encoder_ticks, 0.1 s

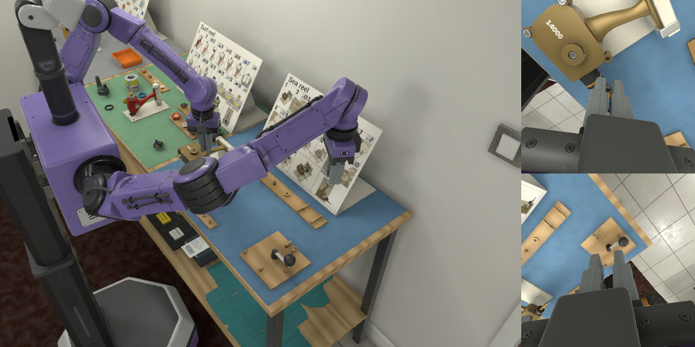R joints 138 51 49 62 -18 -130 75, 540 -466 331, 0 0 -100, -42 -91 0, 15. L joints 152 -7 38 105 0 -58 114, 416 -1 150, 0 0 -100, 78 -62 0, 8. Torso joints 716. Base. Camera -10 -1050 1043, 38 64 -67, 86 -51 0
3624,2629,2611,2752,1842,569,2903,15,3775,1970,2480,3244,2044,1391,3349,8,716,0,0,2048

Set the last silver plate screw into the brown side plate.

3623,2628,2611,2750,1842,569,2902,15,3782,1946,2426,3255,2081,1428,3431,0,716,0,0,2048
